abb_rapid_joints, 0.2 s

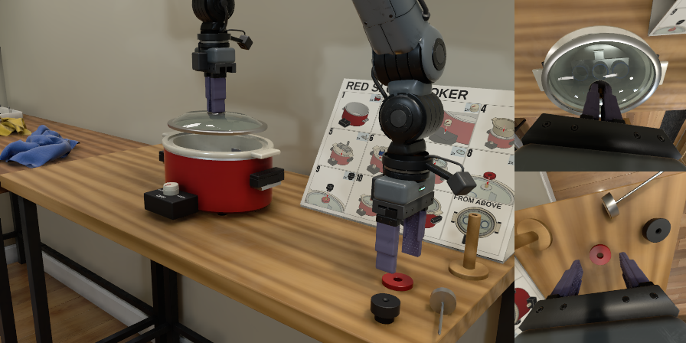R joints 67 77 -125 75 -33 8 1, 282 -632 48, 0 0 -100, -100 -5 0, 68. L joints 90 -16 -113 85 -67 1 0, 344 -137 212, 1 0 -100, -19 -98 0, 11. Torso joints 698. Base. Camera -361 -991 369, 67 69 -26, 72 -70 0
T_ROB_R: MoveAbsJ [67.3,77.3,-125.0,75.4,-33.2,7.6,0.6], vmax, fine, tool0;
T_ROB_R: g_MoveTo 68.0;
T_ROB_L: MoveAbsJ [89.6,-15.8,-112.8,85.0,-67.4,1.1,0.1], vmax, fine, tool0;
T_ROB_L: g_MoveTo 10.6;
Set_torso [698.0];
Set_base [0.0,0.0,0.0];

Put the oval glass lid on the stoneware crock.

T_ROB_R: MoveAbsJ [67.4,77.3,-125.0,75.5,-33.3,7.4,0.7], vmax, fine, tool0;
T_ROB_L: MoveAbsJ [89.5,-15.7,-113.0,85.0,-67.2,0.9,0.1], vmax, fine, tool0;
T_ROB_L: g_MoveTo 0.0;
Set_base [-0.1,0.0,0.0];
